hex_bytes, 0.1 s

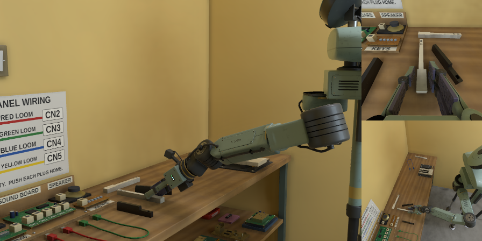R -87 411 1328, -70 59 42, 52 0 86, 32. Base. Camera 440, 0 14 99, 100 0 0

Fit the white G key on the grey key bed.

7FE804803800800800FFF800800800
